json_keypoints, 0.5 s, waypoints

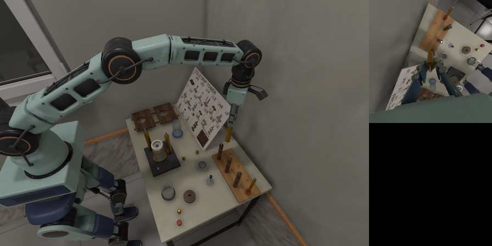R 709 29 319, 0 0 -100, -60 -80 0, 24. Base. Camera 424 -428 874, 12 66 -74, 97 -23 -4
{"arm": {"points": [709.1, 29.3, 438.6, 722.6, 46.6, 318.6, 696.2, 11.7, 318.6]}, "base": [0.0, 0.0, 0.000]}

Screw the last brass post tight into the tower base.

{"arm": {"points": [593.1, 36.2, 427.6, 597.6, 45.4, 307.6, 588.7, 27.1, 307.6]}}
